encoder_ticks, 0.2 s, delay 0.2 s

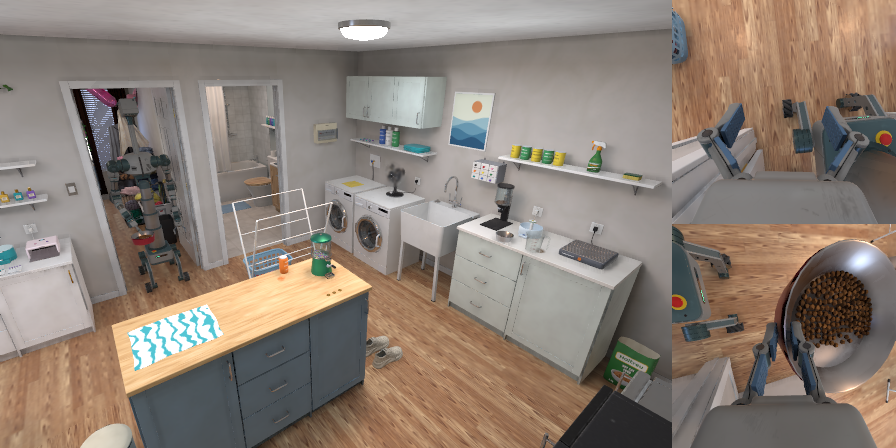R joints -16 7 -7 96 -151 57 89, 334 -148 733, 35 39 -85, 94 -8 34, 16. L joints -25 6 -8 65 -9 -4 12, 207 224 580, 58 -7 -81, -13 -99 -1, 96. Torso joints 516. Base. Camera 3991 -401 2173, -75 53 -39, 58 82 0
1868,2131,1968,3142,330,2696,3062,16,1767,2115,1952,2786,1944,2006,2182,96,516,0,0,2048

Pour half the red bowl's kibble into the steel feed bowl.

1865,2132,1968,3144,332,2689,3059,0,1767,2115,1951,2786,1945,2006,2182,96,516,112,0,2047
